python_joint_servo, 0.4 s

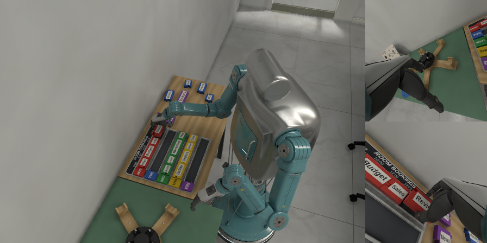R joints 11 12 6 102 -8 -78 31, 474 -377 54, 0 0 -100, 81 -59 0, 29, tips 15 17 124, 15 76 125, 7 44 63. L joints 20 27 -10 140 22 -110 29, 402 237 227, 0 0 -100, -100 0 0, 96, tips 15 12 123, 21 -106 124, 4 -106 125. Torso joints 374. Base. Camera 655 804 1450, -18 -64 -75, -96 29 -2
right.servo_j([0.189, 0.210, 0.100, 1.780, -0.134, -1.355, 0.547])
right.gripper.move(0.029)
right.move_thumb(0.015, 0.017, 0.124)
right.move_index(0.015, 0.076, 0.125)
right.move_middle(0.007, 0.044, 0.063)
left.servo_j([0.344, 0.469, -0.180, 2.439, 0.378, -1.925, 0.498])
left.gripper.move(0.096)
left.move_thumb(0.015, 0.012, 0.123)
left.move_index(0.021, -0.106, 0.124)
left.move_middle(0.004, -0.106, 0.125)
torso.move(0.374)
base.move(0.000, 0.000, 0.000)

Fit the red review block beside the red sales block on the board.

right.servo_j([0.183, 0.211, 0.106, 1.776, -0.117, -1.341, 0.539])
right.gripper.move(0.013)
right.move_thumb(0.016, 0.032, 0.122)
right.move_index(0.016, 0.061, 0.122)
